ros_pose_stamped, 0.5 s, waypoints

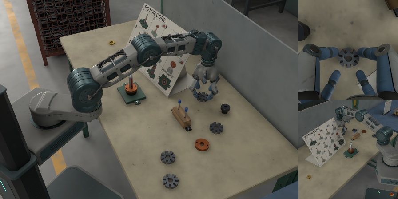R 599 -418 41, 0 0 -100, 39 92 0, 65, tips 0 -43 157, 42 0 157, 0 41 157, -41 0 157. Base. Camera -470 -881 1024, 60 43 -67, 58 -81 0
pose: {position: {x: 0.5990, y: -0.4183, z: 0.0409}, orientation: {x: 0.197, y: 0.980, z: 0.000, w: 0.001}}
gripper: {position: 0.0646}
thumb: {thumb_x: 0.0000, thumb_y: -0.0429, thumb_z: 0.1570}
index: {index_x: 0.0416, index_y: 0.0000, index_z: 0.1566}
middle: {middle_x: 0.0000, middle_y: 0.0407, middle_z: 0.1569}
ring: {ring_x: -0.0408, ring_y: 0.0000, ring_z: 0.1566}
base: {forward: 0.0000, left: 0.0000, turn_left: 0.000}

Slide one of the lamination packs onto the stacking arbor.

pose: {position: {x: 0.5980, y: -0.4175, z: 0.0155}, orientation: {x: 0.195, y: 0.981, z: 0.000, w: 0.000}}
gripper: {position: 0.0713}
thumb: {thumb_x: 0.0000, thumb_y: -0.0452, thumb_z: 0.1580}
index: {index_x: 0.0454, index_y: 0.0000, index_z: 0.1576}
middle: {middle_x: 0.0000, middle_y: 0.0447, middle_z: 0.1581}
ring: {ring_x: -0.0447, ring_y: 0.0000, ring_z: 0.1578}
